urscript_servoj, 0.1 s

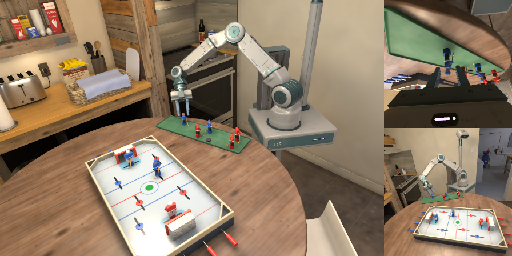R joints 143 46 38 92 12 65 -118, -56 -496 1029, 64 -1 -76, 0 100 -1, 38. Torso joints 588. Base. Camera 1148 -494 1677, -85 3 -52, 8 99 -8
servoj([2.4967, 0.8005, 0.6608, 1.6083, 0.2131, 1.1288, -2.0549])
rq_move(168)
set_torso([0.588])
set_base([0.000, 0.000, 0.0000])

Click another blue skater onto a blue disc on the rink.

servoj([2.4951, 0.8053, 0.6582, 1.6092, 0.2114, 1.1233, -2.0567])
set_base([0.000, 0.000, 0.0001])
